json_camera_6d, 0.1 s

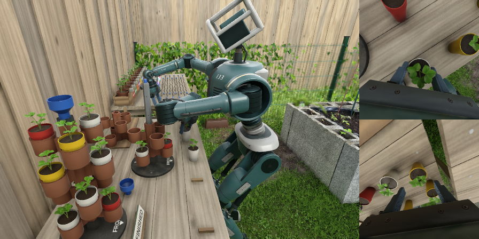R -148 -108 1417, 28 90 35, 21 -41 89, 74. L 32 59 1171, -20 78 59, 68 -32 66, 55. Base. Camera 611, -2 -91 -41
{"right": {"position": [-0.148, -0.108, 1.417], "rotation": [-0.938, 0.171, 0.300, 0.208, -0.411, 0.887], "gripper": 0.074}, "left": {"position": [0.032, 0.059, 1.171], "rotation": [-0.707, -0.534, 0.464, 0.678, -0.322, 0.661], "gripper": 0.055}, "base": [0.000, 0.000, 0.000]}

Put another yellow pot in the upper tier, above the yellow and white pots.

{"right": {"position": [-0.149, -0.109, 1.416], "rotation": [-0.938, 0.171, 0.300, 0.209, -0.411, 0.887], "gripper": 0.074}, "left": {"position": [0.026, 0.038, 1.142], "rotation": [-0.706, -0.535, 0.464, 0.678, -0.322, 0.661], "gripper": 0.052}, "base": [0.000, 0.000, 0.000]}
